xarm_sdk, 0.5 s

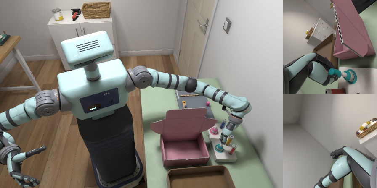R 414 -243 1268, 29 95 10, 96 -29 -2, 81, tips 13 -10 103, 18 89 104, 3 90 105. L 459 542 937, 17 5 -98, -41 91 -2, 14, tips 13 -25 104, 20 -51 105, 5 -51 105. Base. Camera 751 -40 1804, -65 26 -72, 39 92 -2
right.set_servo_cartesian([414.0, -243.0, 1268.5, -12.8, -84.3, -94.3])
right.set_gripper_position(850)
right.move_thumb(12.6, -10.3, 103.3)
right.move_index(17.8, 89.0, 104.3)
right.move_middle(3.4, 89.6, 105.3)
left.set_servo_cartesian([458.8, 541.9, 937.1, -178.6, 10.1, -155.5])
left.set_gripper_position(145)
left.move_thumb(13.1, -25.1, 104.4)
left.move_index(19.9, -51.4, 105.2)
left.move_middle(5.3, -51.4, 105.2)
base.move(0.0, 0.0, 0.0)

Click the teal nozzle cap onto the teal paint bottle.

right.set_servo_cartesian([413.6, -243.0, 1268.6, -12.3, -84.2, -94.8])
left.set_servo_cartesian([458.8, 541.0, 927.3, -178.6, 10.1, -155.5])
left.set_gripper_position(0)
left.move_thumb(16.1, -51.1, 93.4)
left.move_index(18.0, -37.3, 99.2)
left.move_middle(4.4, -38.4, 99.2)
